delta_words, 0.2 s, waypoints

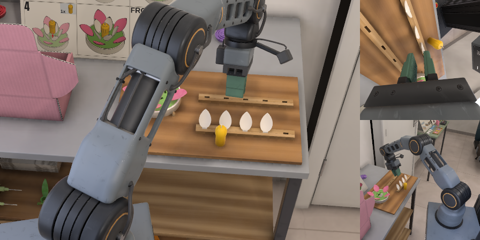R 120 957 874, -6 89 -45, -23 -45 -86, 18. Camera 1069, 0 77 64, 100 0 0

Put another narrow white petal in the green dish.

R right 22 down 9 near 10 ccw 8 tipleft 3
